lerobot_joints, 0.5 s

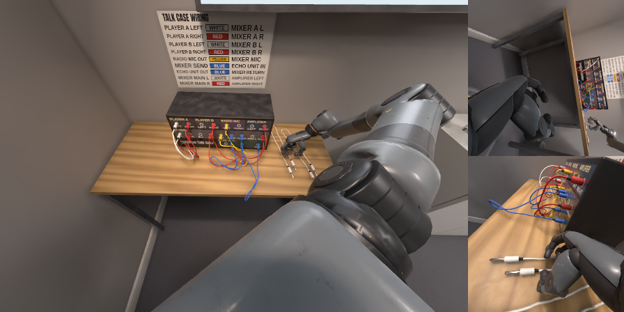R joints 25 94 -89 65 -1 61 77, 342 -558 829, -27 24 -93, 80 60 -7, 12, tips 18 26 108, 26 66 109, 6 44 75, -13 40 67. L joints -49 35 -40 77 -9 63 118, 84 144 738, 21 -96 20, -87 -9 49, 12, tips 17 -26 108, 26 -66 109, 6 -44 75, -13 -40 67. Torso joints 697. Base. Head -35 52. Camera 111 -44 1444, 50 -36 -79, -58 -82 0
{"right_j1.pos": 24.9, "right_j2.pos": 93.7, "right_j3.pos": -88.9, "right_j4.pos": 65.1, "right_j5.pos": -1.5, "right_j6.pos": 61.3, "right_j7.pos": 76.6, "right_grip.pos": 13, "right_thumb_x.pos": 17.5, "right_thumb_y.pos": 26.1, "right_thumb_z.pos": 108.0, "right_index_x.pos": 25.7, "right_index_y.pos": 66.0, "right_index_z.pos": 109.0, "right_middle_x.pos": 5.6, "right_middle_y.pos": 44.1, "right_middle_z.pos": 75.1, "right_ring_x.pos": -13.1, "right_ring_y.pos": 40.0, "right_ring_z.pos": 67.0, "left_j1.pos": -48.5, "left_j2.pos": 34.6, "left_j3.pos": -40.2, "left_j4.pos": 77.1, "left_j5.pos": -8.7, "left_j6.pos": 63.1, "left_j7.pos": 117.7, "left_grip.pos": 13, "left_thumb_x.pos": 17.4, "left_thumb_y.pos": -26.2, "left_thumb_z.pos": 107.6, "left_index_x.pos": 25.7, "left_index_y.pos": -66.0, "left_index_z.pos": 108.7, "left_middle_x.pos": 5.6, "left_middle_y.pos": -43.7, "left_middle_z.pos": 75.0, "left_ring_x.pos": -13.1, "left_ring_y.pos": -40.4, "left_ring_z.pos": 66.7, "t1.pos": 696.7, "forward.pos": 0.0, "left.pos": 0.0, "turn_left.pos": 0.0, "pan.pos": -35.3, "tilt.pos": 52.1}

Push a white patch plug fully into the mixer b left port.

{"right_j1.pos": 24.9, "right_j2.pos": 93.7, "right_j3.pos": -88.8, "right_j4.pos": 65.5, "right_j5.pos": -1.5, "right_j6.pos": 60.9, "right_j7.pos": 76.6, "right_grip.pos": 13, "right_thumb_x.pos": 17.7, "right_thumb_y.pos": 25.6, "right_thumb_z.pos": 108.0, "right_index_x.pos": 25.8, "right_index_y.pos": 66.0, "right_index_z.pos": 109.0, "right_middle_x.pos": 5.6, "right_middle_y.pos": 44.1, "right_middle_z.pos": 75.0, "right_ring_x.pos": -13.5, "right_ring_y.pos": 40.6, "right_ring_z.pos": 66.3, "left_j1.pos": -48.5, "left_j2.pos": 34.6, "left_j3.pos": -40.2, "left_j4.pos": 77.1, "left_j5.pos": -8.7, "left_j6.pos": 63.1, "left_j7.pos": 117.7, "left_grip.pos": 13, "left_thumb_x.pos": 17.4, "left_thumb_y.pos": -26.0, "left_thumb_z.pos": 107.2, "left_index_x.pos": 26.2, "left_index_y.pos": -66.8, "left_index_z.pos": 108.7, "left_middle_x.pos": 5.6, "left_middle_y.pos": -43.7, "left_middle_z.pos": 75.0, "left_ring_x.pos": -13.1, "left_ring_y.pos": -40.4, "left_ring_z.pos": 66.6, "t1.pos": 696.7, "forward.pos": 0.1, "left.pos": 0.0, "turn_left.pos": 0.0, "pan.pos": -35.3, "tilt.pos": 52.1}
